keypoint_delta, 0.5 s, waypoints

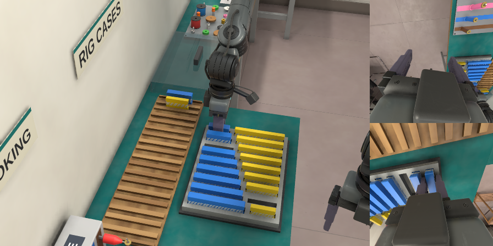R 106 911 1052, 0 100 0, 22 0 97, 24. L 320 725 546, 0 100 0, -88 0 48, 94. Base. Camera 953, 1 65 76, 100 -1 0

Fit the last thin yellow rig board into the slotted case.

R486457515500500506498500495 L500500500 B500500500
